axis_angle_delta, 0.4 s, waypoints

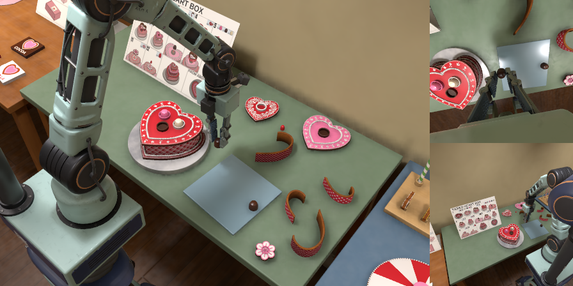R 412 -70 136, 1 -1 -100, 3 -100 1, 24. Base. Camera -253 -627 1074, 51 44 -74, 65 -76 -1

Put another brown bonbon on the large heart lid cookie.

position: -3.0 14.5 1.5; rotation: 0.18 -0.03 -0.98 2.3; gripper: 2.4
base: 0.0 0.0 0.0
